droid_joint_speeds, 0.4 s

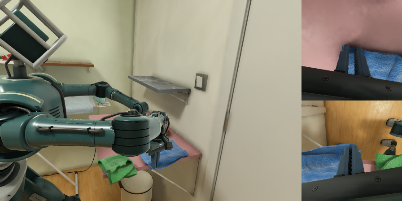R joints 97 35 -107 91 96 -77 -54, 499 -169 40, 0 -1 -100, -95 -31 0, 3. L joints 88 17 -98 78 90 -81 -34, 511 50 16, 0 0 -100, 100 -9 0, 12. Torso joints 331. Base. Camera 197 -732 490, 41 88 -26, 91 -41 7

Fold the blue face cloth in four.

[0.00, 0.00, 0.00, 0.00, 0.00, 0.00, 0.00, 1.00, 0.00, -0.01, 0.01, -0.04, 0.00, 0.00, -0.03, 0.99, 0.000, 0.000, 0.000, 0.000]
